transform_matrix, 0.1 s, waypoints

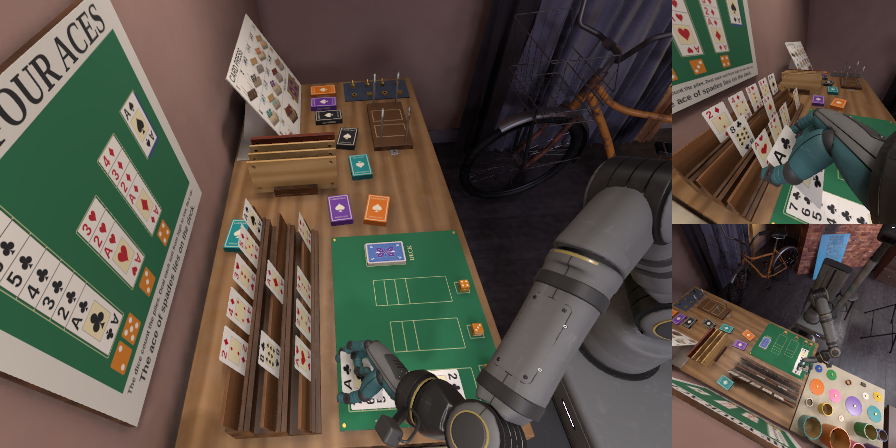R 567 73 976, 72 0 -69, 1 -100 0, 28, tips 13 11 105, 12 66 105, 5 37 57. Base. Camera 560 235 1524, 1 -64 -77, -100 4 -4
matrix: 0.692 0.006 0.722 0.567 0.006 -1.000 0.003 0.073 0.722 0.002 -0.692 0.976; gripper: 0.028; thumb: 0.013 0.011 0.105; index: 0.012 0.066 0.105; middle: 0.005 0.037 0.057
base: 0.000 0.000 0.000

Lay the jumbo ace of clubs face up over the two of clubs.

matrix: 0.858 -0.003 0.514 0.481 -0.003 -1.000 0.000 0.065 0.514 -0.001 -0.858 0.917; gripper: 0.014; thumb: 0.013 0.014 0.105; index: 0.013 0.062 0.105; middle: 0.005 0.037 0.058
base: 0.001 0.001 0.000
